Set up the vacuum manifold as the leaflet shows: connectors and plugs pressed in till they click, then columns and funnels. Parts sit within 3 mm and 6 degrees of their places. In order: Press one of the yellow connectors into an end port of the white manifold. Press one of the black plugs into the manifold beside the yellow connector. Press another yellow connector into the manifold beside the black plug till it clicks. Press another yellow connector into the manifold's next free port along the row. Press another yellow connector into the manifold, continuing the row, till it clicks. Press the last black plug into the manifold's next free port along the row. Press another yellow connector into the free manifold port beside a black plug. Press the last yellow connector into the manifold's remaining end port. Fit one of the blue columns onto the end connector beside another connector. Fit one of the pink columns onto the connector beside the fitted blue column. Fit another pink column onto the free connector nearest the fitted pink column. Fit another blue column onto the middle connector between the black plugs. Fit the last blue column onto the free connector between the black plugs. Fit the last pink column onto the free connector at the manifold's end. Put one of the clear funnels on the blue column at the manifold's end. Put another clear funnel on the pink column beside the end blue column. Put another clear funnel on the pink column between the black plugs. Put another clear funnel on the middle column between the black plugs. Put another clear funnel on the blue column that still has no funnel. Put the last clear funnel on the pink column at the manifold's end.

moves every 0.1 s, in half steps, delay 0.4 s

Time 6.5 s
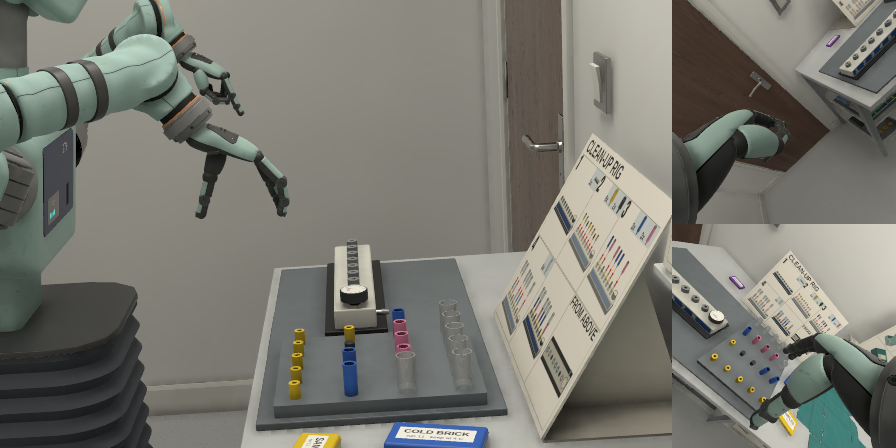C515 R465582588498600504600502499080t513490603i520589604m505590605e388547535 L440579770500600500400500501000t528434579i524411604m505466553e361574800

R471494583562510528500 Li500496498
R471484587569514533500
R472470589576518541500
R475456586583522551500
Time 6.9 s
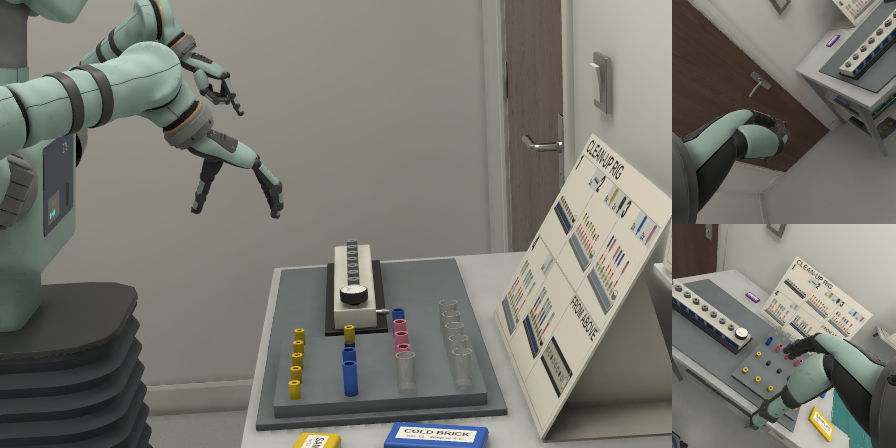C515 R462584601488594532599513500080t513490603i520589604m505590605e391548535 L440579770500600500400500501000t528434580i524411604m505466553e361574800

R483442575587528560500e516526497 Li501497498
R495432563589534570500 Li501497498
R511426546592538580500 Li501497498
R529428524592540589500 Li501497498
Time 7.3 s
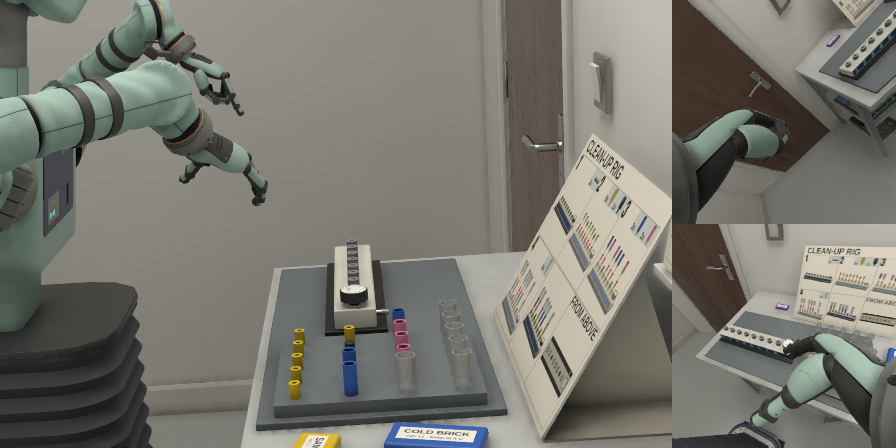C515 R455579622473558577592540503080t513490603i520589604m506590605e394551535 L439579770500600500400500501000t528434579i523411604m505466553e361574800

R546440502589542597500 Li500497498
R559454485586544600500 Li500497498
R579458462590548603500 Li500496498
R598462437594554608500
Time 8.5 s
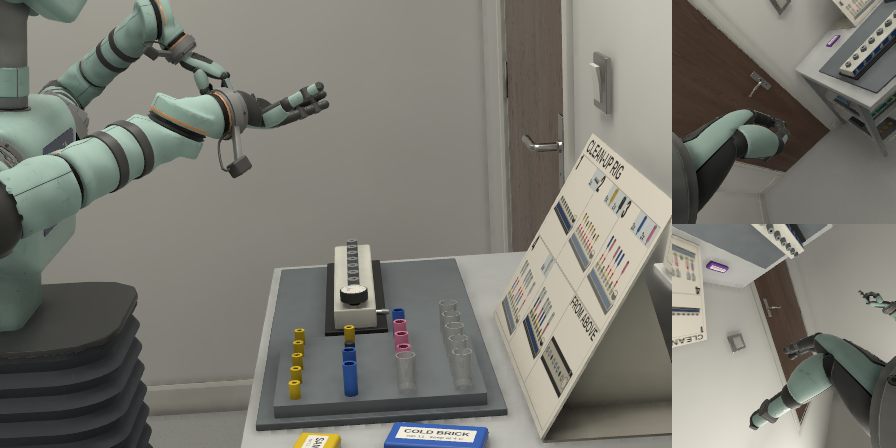C515 R493554611598479501503523597080t513490603i520589604m506590605e402568534 L440579770500600500400500501000t528434579i524411604m505466553e361574800

R454556496548532577500e513520505
R451546499540526569500e512518506
R452534501532522562500e508514503
R453524505525518552500e508514503 Li500497498
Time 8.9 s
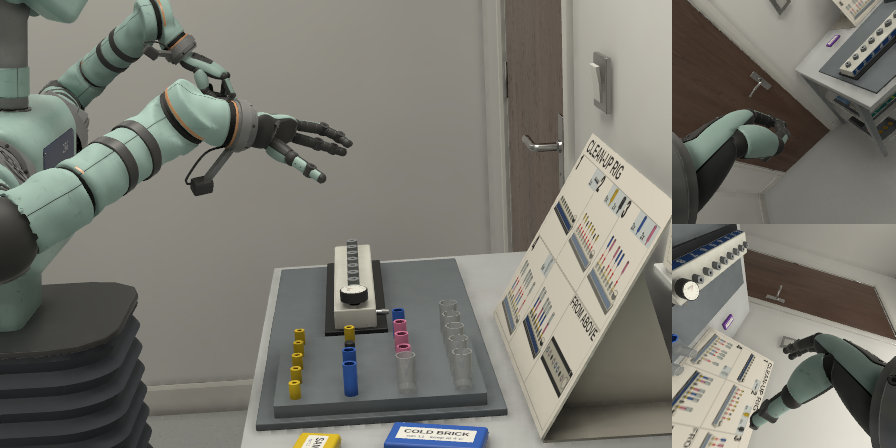C515 R492576601574565483541477588080t513490603i520589604m506590605e406574535 L440579770500600500400500501000t528434580i524411604m505466553e361574800

R458518505518516542500e509510505 Li500497498
R466510503512512534500e505504502 Li500497498
R474506501510508524500e506508504 Li500497498
R482502500505504515500e503506501 Li500497498
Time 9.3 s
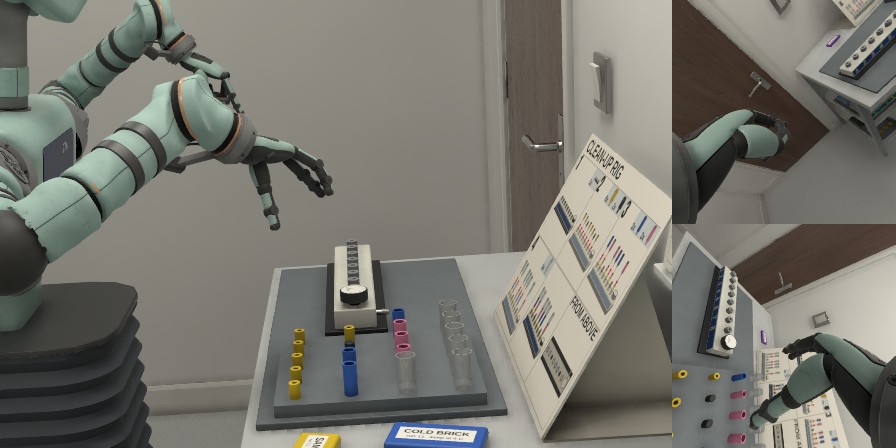C515 R482587601535594495566480572080t513490603i520589604m506590605e407577535 L440579770500600500400500501000t528434579i524411604m505466553e361574800

R491500500502502508500e503500501 Li501497498
R496498500501500502500 Li501497498
Li501496498
hold
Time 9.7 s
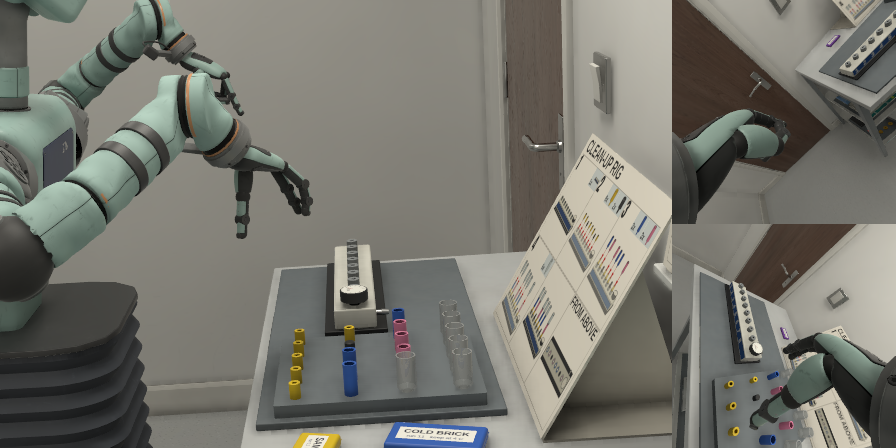C515 R473590602509600503576491564080t513490603i520589604m506590605e408579536 L439579770500600500400500501000t528434580i524411604m505466553e361574800

hold
hold
Li500497498
R497494499 Li500497498
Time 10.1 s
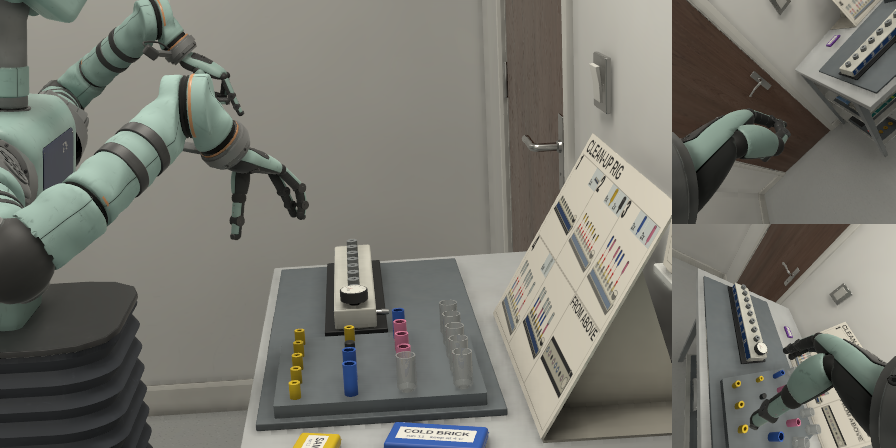C515 R472591603505600504577493563080t513490603i520589604m506590605e408579536 L440579770500600500400500501000t528434580i524411604m505466553e361574800

Li500497498
Li500497498
Li500497498
Li501497498
Li501496498
Le514514502
Le531532505
Li500497498e532536502
Li500497498e534532501
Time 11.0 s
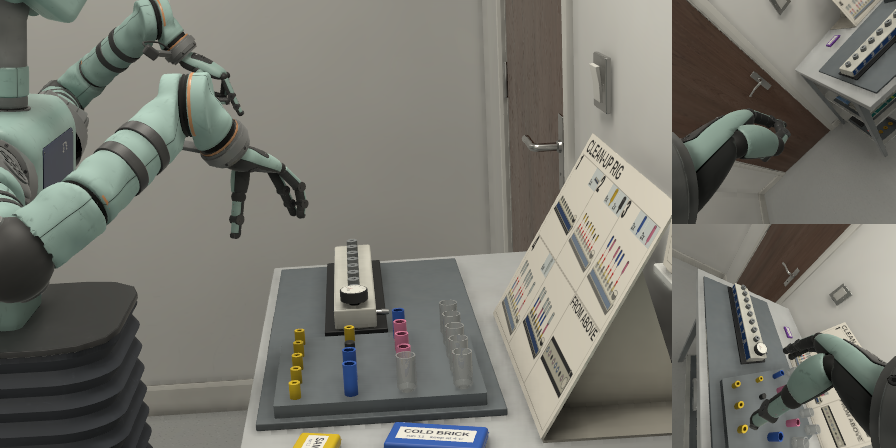C515 R472590603505600504577493563080t513490603i520589604m506590605e408579536 L440579770500600500400500501000t528434580i524411604m505466553e361574800

Rt500501500i500496501m500498500 Li500497498e536534500
R498508501t500507501i500490501m500493500 L500500491499506498500
R502518504t500512501i500486501m500488500 L507502477498512496500i501497498
R506536508t500515501i500488500m500488500 L512508461498516496500i501497498
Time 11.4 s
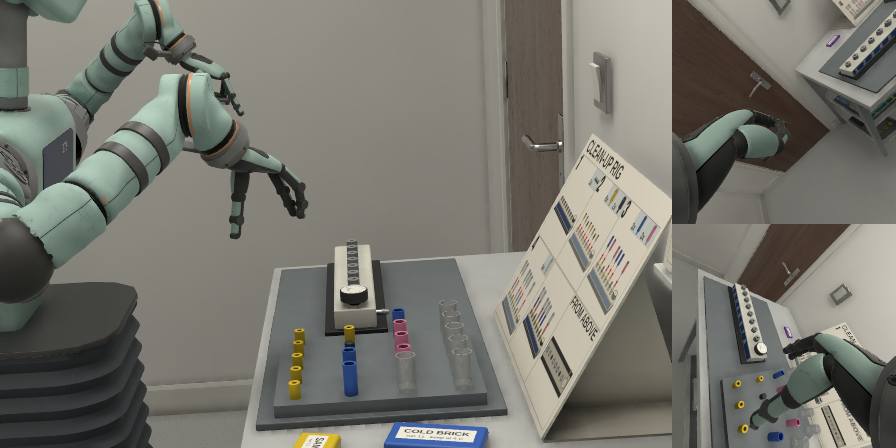C515 R472590603506600504577493563080t513490603i520589604m506590605e408579536 L440579770500600500400500501000t528434580i524411604m505466553e367581800

R512550512t500513500i500489500m500488500 L519512444498516496500i501497498e532506502
R516562515t500512500i500489500m500488500 L530516428497516495500i500496498
R518574518t500512500i500490500m500488500 L535518416497516495500
R515574517t500506500i500496500m500495500e508564521 L534520410497516495500
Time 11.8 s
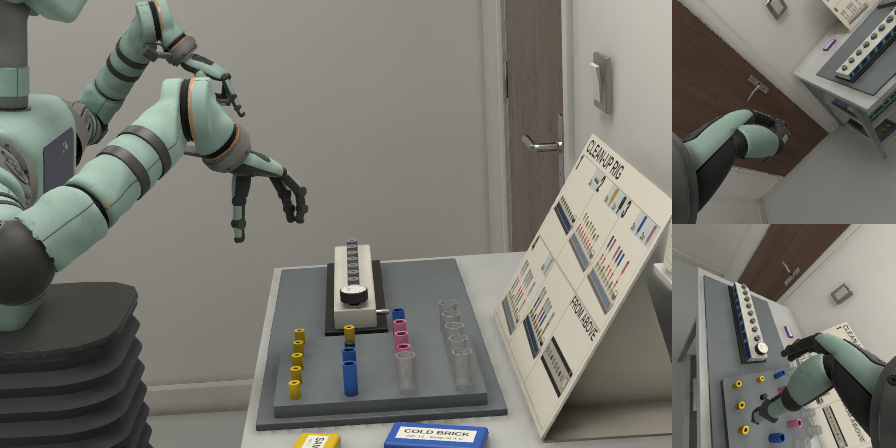C515 R472593603506600504577493563073t513496604i520579606m505583605e408580536 L441580767501600499400501505000t528434580i524411604m505466553e371585800

R514568515t500504500i500497500m500495500 L533522408497516493500
R511556513t500501500m500499500e504530513 L533520408495516494500e552450497
R506546508t501515497i500491498m500492498e500536513 L534520410496518495500i501497498e554432492
R502532504t500502500i500499500m500498500e498538514 L532520415496516495500i501497498e548418485
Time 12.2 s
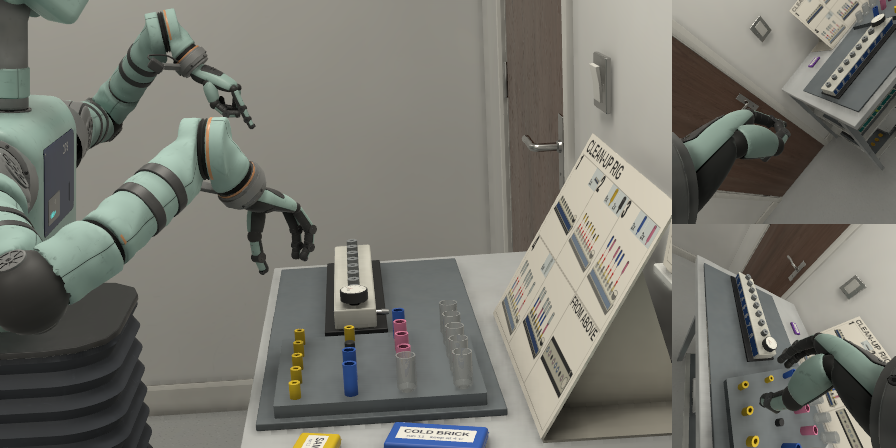C515 R476607607505600504577493563044t513511605i520566606m505568605e411590538 L447584752504600498402504518000t528434580i524411604m505466553e379583801

R500520500 L530516428495512494500i501497498e559460485
R498514501e497506504 L529514431495512494500i500497498e595536481
R499508503e499508503 L532518420496516495500i500497498e622574468
R498504501e502510504 L537522411497516495500i500497498e622574450
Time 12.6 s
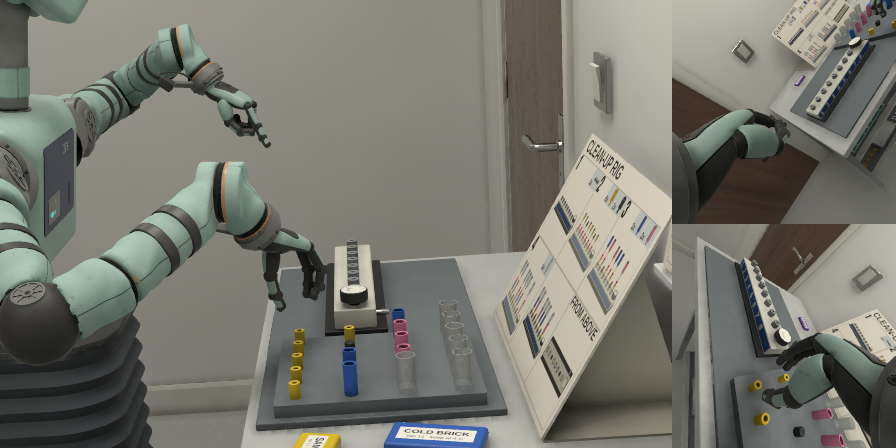C515 R479621610505600504577493563034t513517604i520562605m505564605e411601542 L455590732506600496405507530000t528434580i524411604m505466553e391569800

L537520407497516493500i501497498
L535520407497516493500i501496498
L533520408497516495500
L534520410497516495500
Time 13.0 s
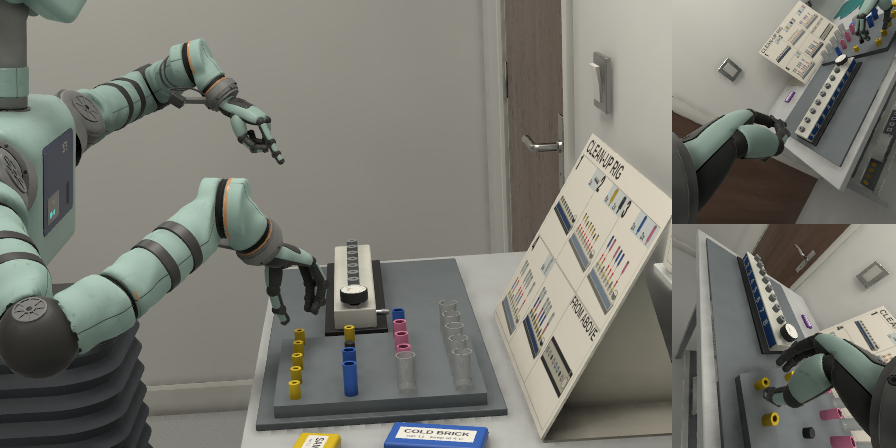C515 R479625610505600504577493563033t513517605i520562606m505563605e410604543 L464595713509599493409511541000t528434580i524411604m505466553e417575791

R498496501 L535520412497516493500e558554423
L537522411495516494500i500497498
L538522413496516495500i500497498
L535524416497516495500i500497498
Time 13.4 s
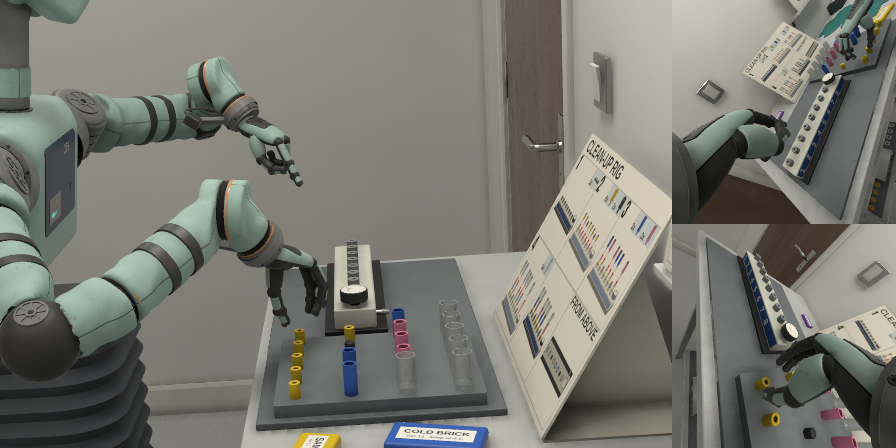C515 R479625610505600504577493563033t513517605i520562606m505563605e410604543 L471600695511599490415515550000t528434580i524411604m505466553e432583780

L533530426495516494500i500497498
L528538440495516494500i500497498
L523542460497514493500i501497498
L518540478496514495500i501497498
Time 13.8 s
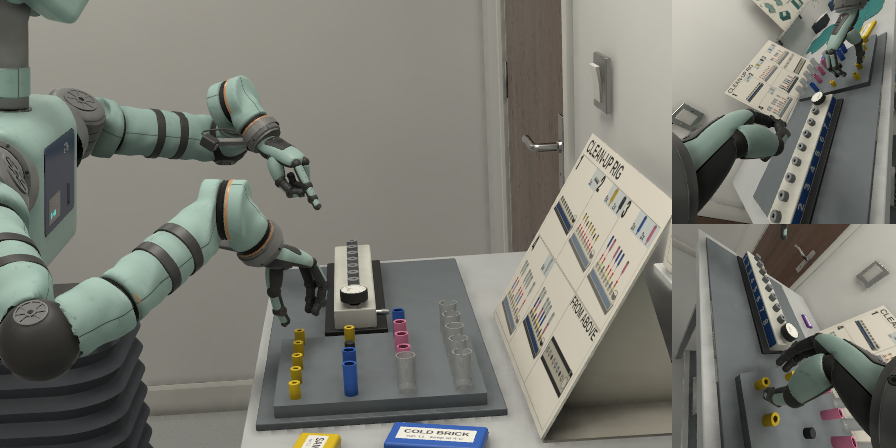C515 R480625610505600504577493563033t513517605i520562606m505563605e410604543 L481606672513598487423519561000t528434580i524411604m505466553e446594759

L513532489496516495500i501496498
L508522494497514495500
L504512498498508496500
L500504500
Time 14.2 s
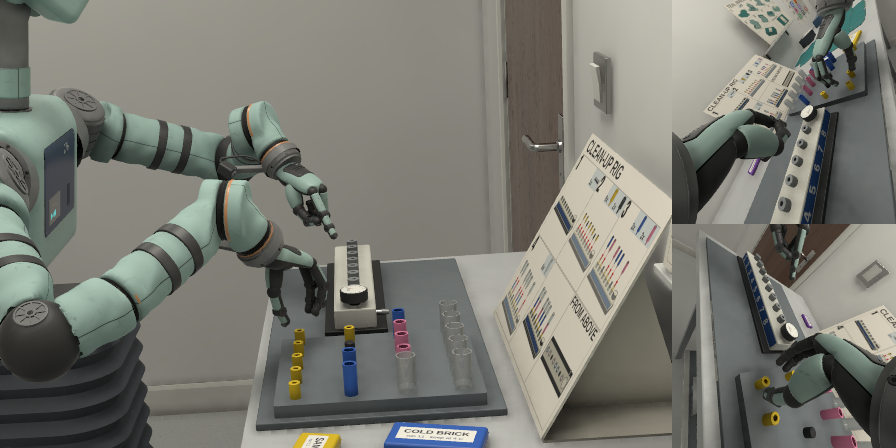C515 R479625610505600505577493563033t513517605i520562606m505563605e410604543 L486613660516597484431523569000t528434580i524411604m505466553e447601751

Li500497498
Li500497498
Li500497498
Li500497498
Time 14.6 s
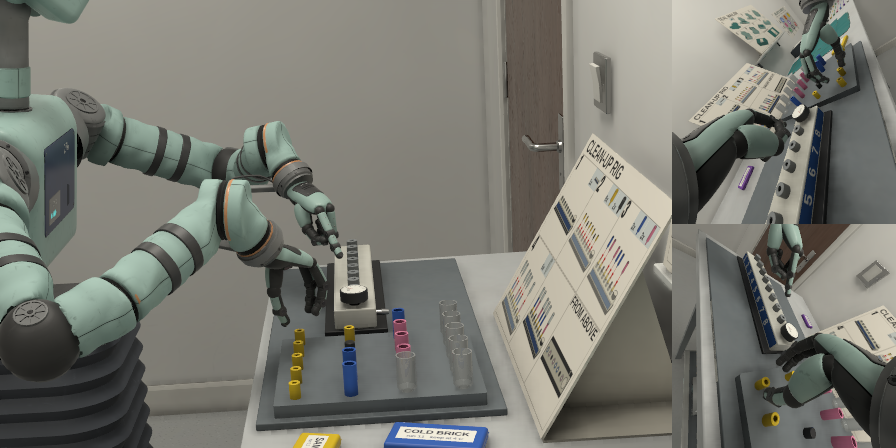C515 R479625610505600505577493563033t513517605i520562606m505563605e410604543 L489619658516597480439526575000t528434580i524411604m505466553e445605751

Li501497498
Li501497498
L496494502i501496498
R497496504
hold
L497496504i500497498
Li500497498
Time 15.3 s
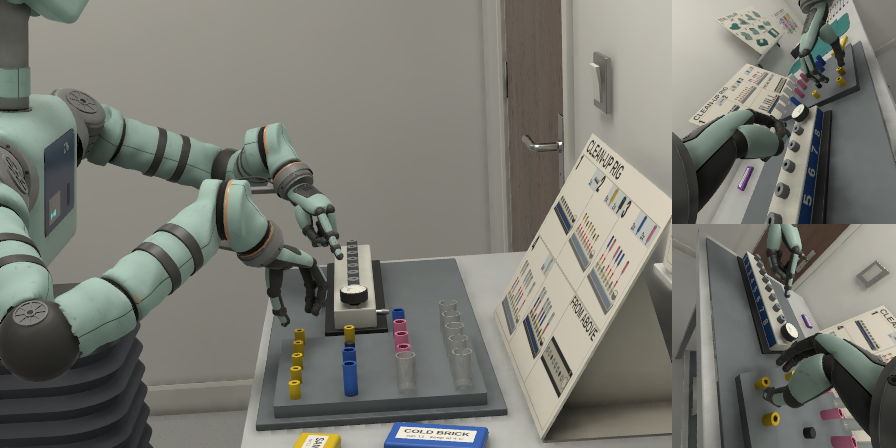C515 R479625610505600505577493563033t513517605i520562606m505563605e410604543 L489619658517597480439526575000t528434580i524411604m505466553e445605751

Ri500499500m500499500 Li500497498
R498504501t500505500i500494500m500495500 Li500497498
R498514501 Li500497498
R496518502t500505500i500494500m500495500 Li501497498
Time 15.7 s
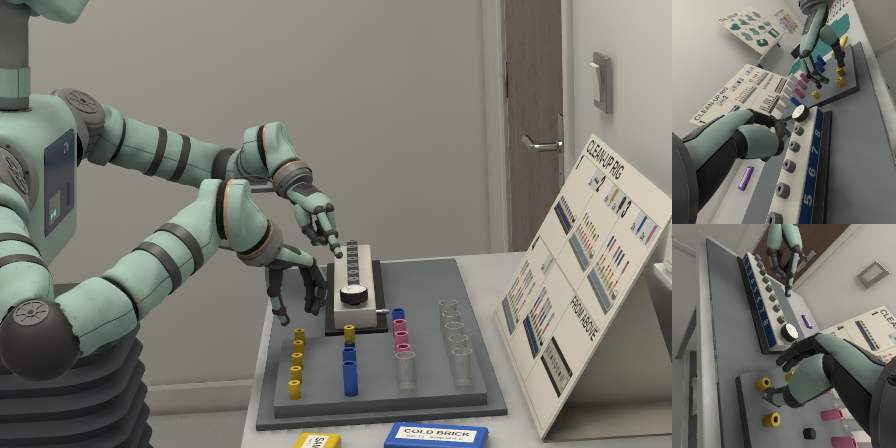C515 R479625610506600505577493563033t513517605i520562606m505563605e410604543 L489619658517597480439526575000t528434580i524411604m505466553e445605751

R496520502t500505500i500494500m500495500 Li501496498
R499518503t500504500i500494500m500495500
R499512503t500504500i500494500m500495500
R498506501t500504500i500494500m500495500 Li500497498
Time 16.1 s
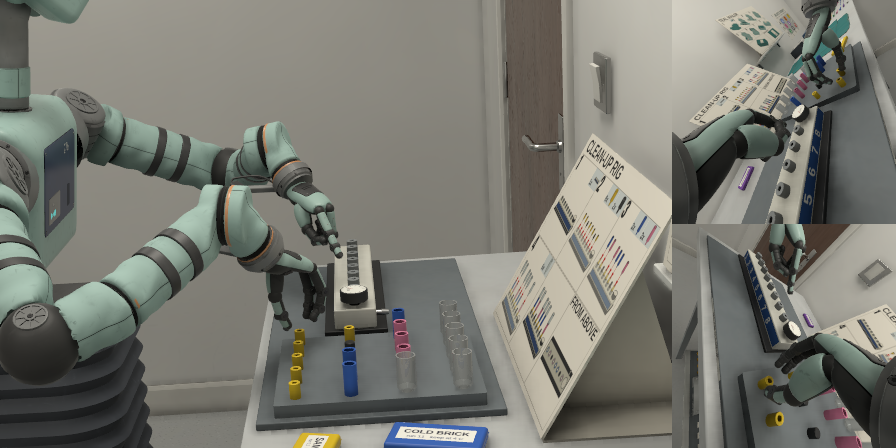C515 R479628610505600505577493563024t513521605i520557606m505558605e409606544 L489619658517597480439526575000t528434580i524411604m505466553e445605751

R498502501t500505500i500494500m500495500 Li500497498
Rt500505500i500494500m500495500 Li500497498
Rt500501500i500498500m500495500 Li500497498
Ri500499499m500494500 Li501497498
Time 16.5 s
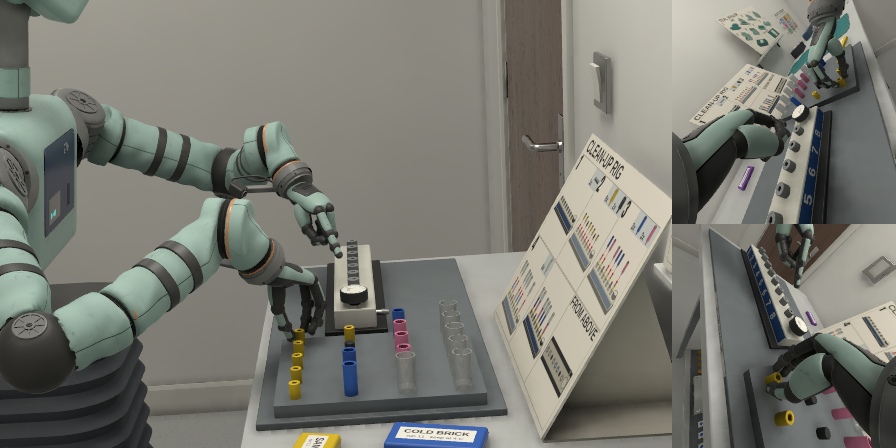C515 R479631610505600505577493563015t513525605i520551606m505553605e408608544 L489619658517597480439526575000t528434580i524411604m505466553e445605751

R498494501t500505498i499495498m500499499 Li501497498
R498488501t501511497i499494498m500498498 Li501496498
R496482502t501512497
R499470507m500497498
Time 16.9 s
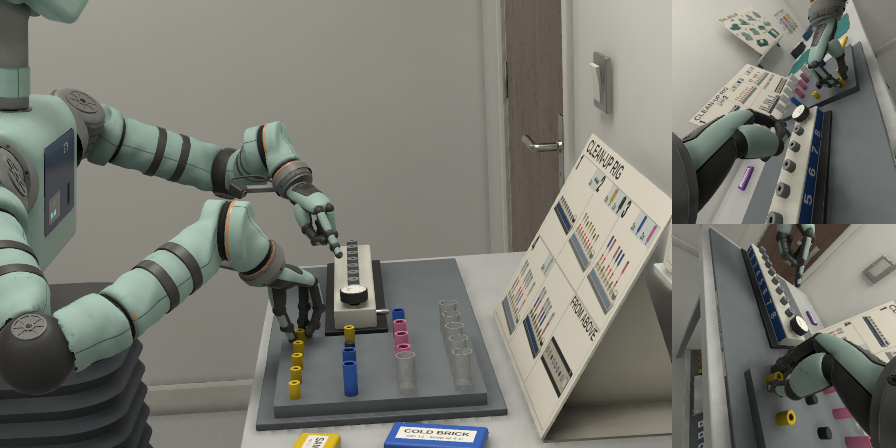C515 R479632610506600505577493563009t513526605i520547606m505547606e408608544 L489619658517597480439526575000t528434580i524411604m505466553e445605751

R507456514t501509497i499494498
R517454532t501508498m499496498 Li500497498
R530456552 Li500497498
R539462566e575496550 Li500497498
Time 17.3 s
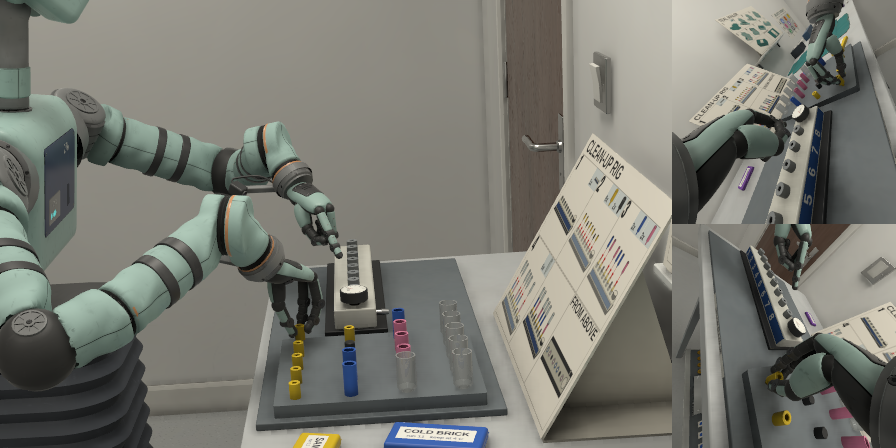C515 R479629610505600505577493563007t512528605i521547606m506548605e408607544 L489619658517597480439526575000t528434580i524411604m505466553e445605751

R541466571e574498557 Li500497498
R540472569t502510497i498494498e568494558 Li500497498
R538478564t503511497m500496498e558496556 Li501497498
R531486556t503512496i498493497m500495498 Li501496498
